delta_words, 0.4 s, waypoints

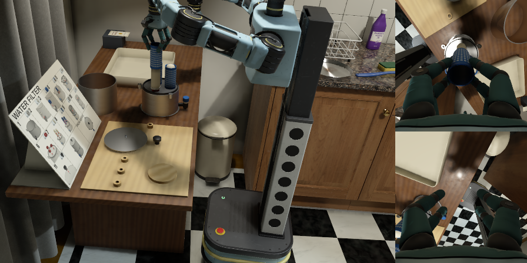R 20 640 1786, -1 100 0, 92 1 38, 55, tips 18 -36 131, 19 36 131, -19 36 131, -19 -36 131. L -123 579 1497, 1 100 0, -88 1 48, 26, tips 19 21 131, 19 -22 131, -19 -23 131, -19 21 131. Base. Camera 1681, 4 54 84, 100 -7 0

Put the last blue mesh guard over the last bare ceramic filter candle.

R right 0 open 1t500501500m500500500r500500500 L down 44 close 15t499494498i501511496m501510497r501490497 B500500500
